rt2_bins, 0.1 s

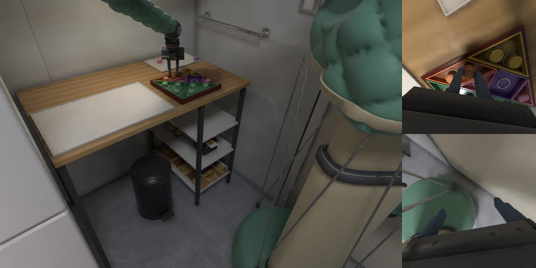R 23 -272 448, 40 -1 -92, -4 -100 -1, 110. L 568 598 901, 0 0 -100, 1 -100 0, 27. Base. Camera -589 512 1405, 79 -5 -62, -3 -100 4

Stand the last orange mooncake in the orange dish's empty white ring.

0 128 128 128 128 128 128 0 128 128 126 128 128 128 193 128 128 128
